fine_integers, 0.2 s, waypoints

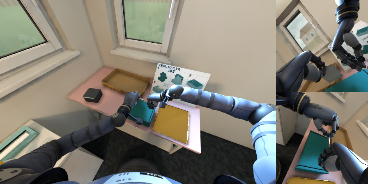R 474 -79 923, -11 4 -99, 59 80 -3, 0, tips 15 44 124, 21 55 125, 5 50 125, -13 52 121, -28 53 109. L 523 18 965, 66 -25 -71, -66 25 -71, 0, tips 15 -41 123, 24 -51 125, 6 -52 124, -10 -43 56, -22 -42 51. Base. Head 2 48. Camera 129 2 1461, 67 2 -74, 3 -100 0
47418,-7854,92265,-9501,-28769,-8,0,1549,4405,12362,2109,5468,12521,463,5026,12507,-1296,5153,12143,-2803,5313,10921,52251,1822,96475,-14540,21061,-8670,0,1505,-4051,12280,2359,-5132,12456,601,-5223,12353,-1025,-4262,5612,-2194,-4173,5103,0,0,0,342,8376

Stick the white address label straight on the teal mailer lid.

47404,-7836,92289,-9500,-28770,-14,0,1528,4618,12321,2059,5151,12437,470,4947,12464,-1295,5192,12168,-2787,5382,10920,52046,1018,96499,-14495,21065,-8715,0,1508,-4853,11980,2246,-4710,12291,558,-4765,12104,-1069,-4242,5587,-2147,-4145,5161,2,0,-1,364,8374
